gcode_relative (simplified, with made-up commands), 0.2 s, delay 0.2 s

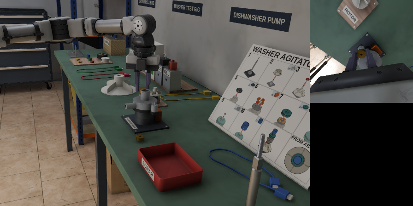R 856 -41 110, 0 1 -100, 96 -29 0, 26. Camera 719 -1073 448, 16 92 -35, 99 -16 4

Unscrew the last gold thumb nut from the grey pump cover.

G91 G1 X0.1 Y0.1 Z-0.9 A0.1 B-0.2 C19.0 S0.0
